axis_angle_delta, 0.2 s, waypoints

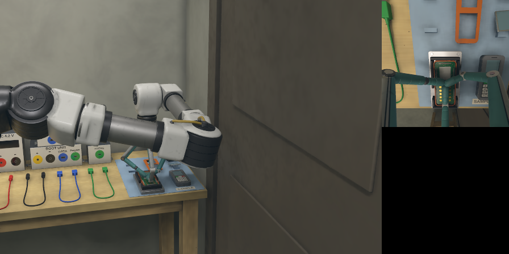R 358 -517 795, 0 0 -100, -49 -87 0, 1, tips 0 -8 162, 4 2 160, -7 4 163. Base. Camera -1049 -264 1407, 92 -26 -28, -27 -96 1

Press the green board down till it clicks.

position: 0.0 0.1 1.9; rotation: 0.46 -0.72 0.53 0.1; gripper: 0.0; thumb: 0.0 0.1 0.1; index: 0.1 0.1 0.3; middle: 0.4 -0.2 0.0
base: 0.0 0.0 0.0
